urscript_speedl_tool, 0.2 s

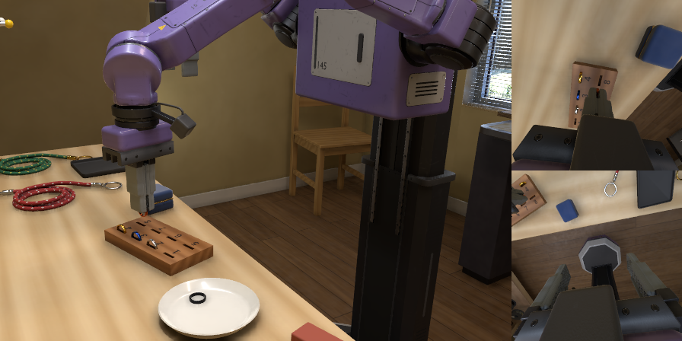R -143 113 957, 0 100 0, -52 0 85, 94. L -171 293 726, 1 100 0, 67 0 75, 4. Camera 353, 1 31 95, 100 -2 0

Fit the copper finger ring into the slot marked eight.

speedl(in_tool([0.000, 0.000, 0.000, 0.00, 0.00, 0.00]), a=5) # right
rq_move(0) # right
speedl(in_tool([0.021, 0.008, 0.044, 0.00, 0.00, 0.00]), a=5) # left
rq_move(255) # left
